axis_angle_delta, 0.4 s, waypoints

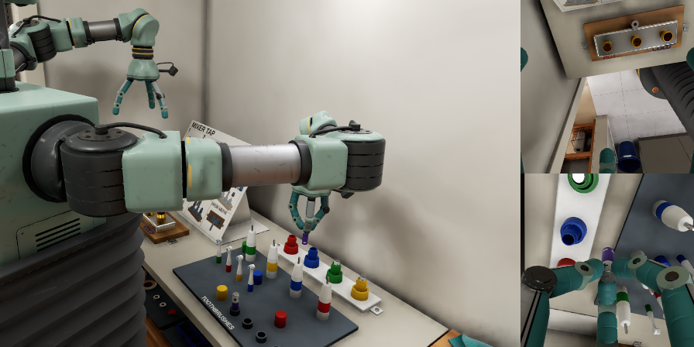R 548 -304 146, -1 1 -100, -83 56 1, 9, tips 0 -12 145, 11 6 145, -11 6 145. L 576 271 338, 0 0 -100, 0 -100 0, 142, tips 0 82 147, 71 -41 147, -71 -41 147. Base. Camera -285 -644 593, 81 47 -34, 52 -85 7

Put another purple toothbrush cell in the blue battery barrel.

right position: 5.4 -0.2 -2.6; rotation: -0.37 -0.92 -0.11 0.6; gripper: 0.0; thumb: 0.0 0.7 -0.4; index: -1.0 -0.6 -0.6; middle: 1.0 -0.6 -0.6
left position: 0.0 0.0 0.0; rotation: -0.81 0.58 0.08 0.1
base: 0.0 0.0 0.0
